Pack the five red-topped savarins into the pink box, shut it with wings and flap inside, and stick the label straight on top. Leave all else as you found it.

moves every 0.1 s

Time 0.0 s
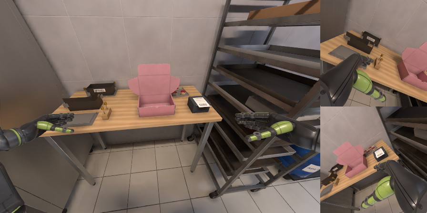C535 R570564313413541528535512593096t515488623i521606624m504606625r487607622l472604602e607612246 L402582337574546548555499416096t515512623i521394624m504394625r487393622l472396602e403622254 E510535

L500499500
R500497500 L500497500
R500491500e500492500 L501491500e500492500
R501483500e499484499 L501483500e501484499
R501477500e500478500 L500476500e500477500
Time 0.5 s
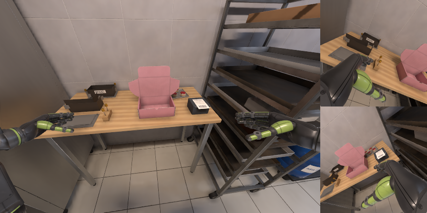C535 R570564313413541528535512593096t515488623i521606624m504606625r487607622l472604602e607613247 L402581337574546548555499416096t515512623i521394624m504394625r487393622l472396602e403623255 E510535

R501473500e503474502 L500473499e497476502
R500474499e503475502 L500473499e497477502
R500477499e500479501 L501477500e499479500
R500479499e499480500 L501479500e501480500
R501479500e499480499 L500479499e501480500
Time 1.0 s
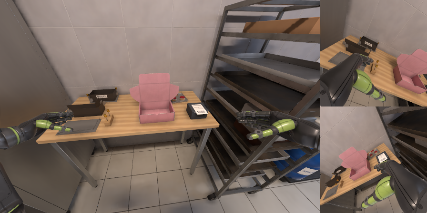C535 R570563313413541528535512593096t515488623i521606624m504606625r487607622l472604602e608612247 L402580337574546548555499416096t515512623i521394624m504394625r487393622l472396602e402622255 E510535

R501479500e500479499 L500478499e500479500
R500479499e499480499 L500479500e501480499
R500484499e497483497 L501484500e504482497
R500491499e496491496 L501491499e504489497
L500497499
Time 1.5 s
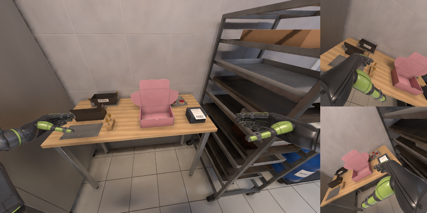C535 R570565313413541528535512593096t515488623i521606624m504606625r487607622l472604602e607612246 L402582337574546548555499416096t515512623i521394624m504394625r487393622l472396602e403622254 E510535

hold
hold
hold
hold
B503500503
B511499510
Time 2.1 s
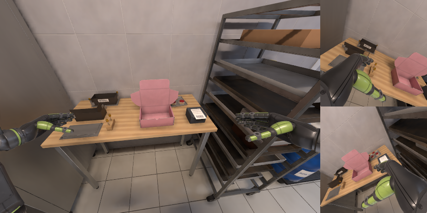C535 R570564313413541528535512593096t515488623i521606624m504606625r487607622l472604602e607612246 L402582337574546548555499416096t515512623i521394624m504394625r487393622l472396602e403622255 E510535

B522498518
B532498527
B540498534
B548497541
B554497546
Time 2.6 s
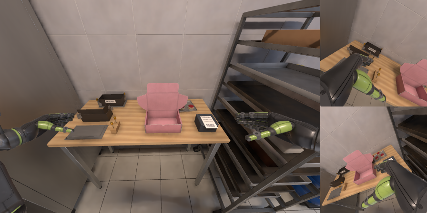C535 R570564313413541528535512593096t515488623i521606624m504606625r487607622l472604602e607612247 L402582337574546548555499416096t515512623i521394624m504394625r487393622l472396602e403622255 E510535

B558497550
B560497551
B560497551
L500500500 B559498551
B555498548
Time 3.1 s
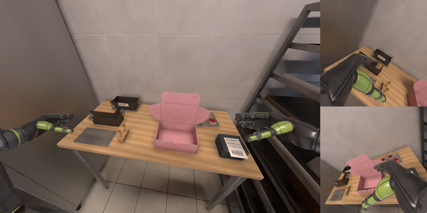C536 R570565313413541528535512593096t515488623i521606624m504606625r487607622l472604602e606612246 L402582337574546548555499416096t515512623i521394624m504394625r487393622l472396602e402622254 E510535

B551497544
B544497538
B536498531
B527498523
B517498514
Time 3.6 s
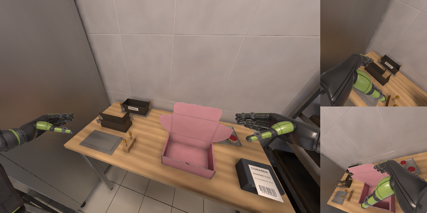C536 R570564312413541527535512593096t515488623i521606624m504606625r487607622l472604602e607612244 L402582336574546548555499416096t515512623i521394624m504394625r487393622l472396602e403622253 E510535

B507499506
hold
hold
hold
hold
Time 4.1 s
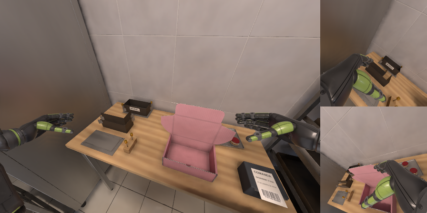C535 R570564313413541528535512593096t515488623i521606624m504606625r487607622l472604602e607612247 L402582337574546548555499416096t515512623i521394624m504394625r487393622l472396602e403622255 E510535

hold
hold
hold
hold
E498501
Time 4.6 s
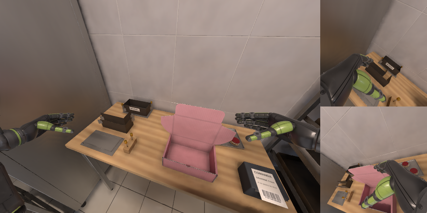C535 R570564313413541528535512593096t515488623i521606624m504606625r487607622l472604602e607612246 L402582337574546548555499416096t515512623i521394624m504394625r487393622l472396602e403622254 E510535

E482512
E455529
E430545
E423549
E439539
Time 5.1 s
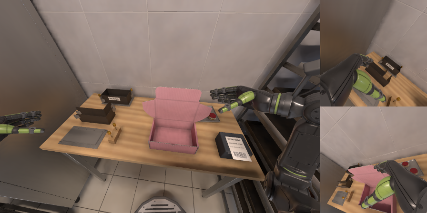C544 R548561328409541507512512599096t515488623i521606624m504606625r487607622l472604602e600609272 L379579312561546564573499431096t515512623i521394624m504394625r487393622l472396602e400619232 E496544

hold
hold
hold
hold
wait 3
Rm500498500
